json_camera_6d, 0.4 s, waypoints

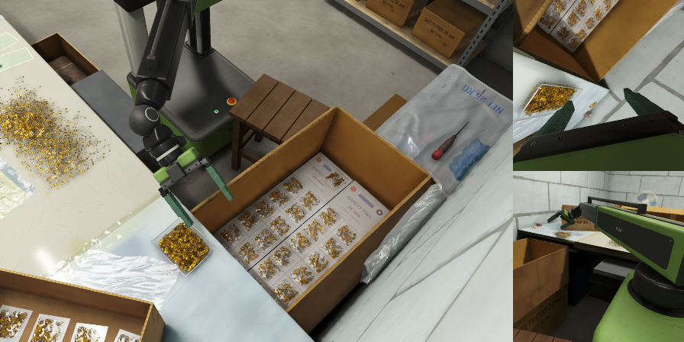R -117 91 952, 56 81 16, 83 -54 -16, 110. Camera 1716, 8 -53 -85
{"arm": {"position": [-0.117, 0.091, 0.952], "rotation": [0.040, -0.222, 0.974, 0.827, -0.540, -0.157], "gripper": 0.110}}

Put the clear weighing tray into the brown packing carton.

{"arm": {"position": [-0.198, 0.143, 0.945], "rotation": [-0.527, 0.033, 0.849, 0.667, -0.604, 0.437], "gripper": 0.110}}
